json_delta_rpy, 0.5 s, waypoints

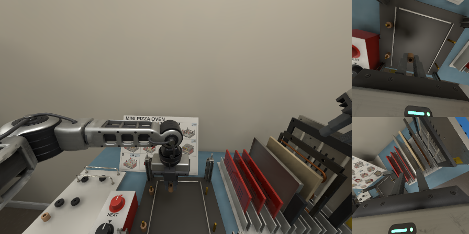R 396 -380 1219, 45 0 -89, -38 -91 -19, 30. L 408 33 994, 0 1 -100, 2 -100 -1, 17. Base. Head 2 23. Camera 133 4 1372, 92 4 -40, 4 -100 0

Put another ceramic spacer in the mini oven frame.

{"right": {"position": {"x": -0.1, "y": 0.0, "z": -0.1}, "rotation": {"roll": 0.1, "pitch": 0.0, "yaw": 0.0}}, "left": {"position": {"x": 56.3, "y": -142.3, "z": -47.7}, "rotation": {"roll": -0.3, "pitch": -0.4, "yaw": -0.1}, "grip": 0.00}}
